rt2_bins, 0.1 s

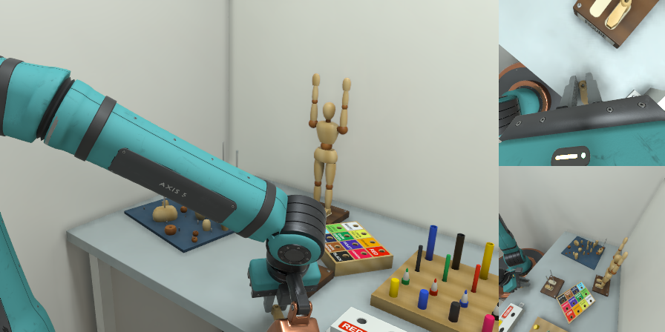R 408 -170 35, 27 36 -89, 79 -61 0, 17. Camera -200 -627 577, 71 61 -34, 66 -75 2

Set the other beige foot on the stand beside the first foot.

0 134 131 138 128 128 118 255
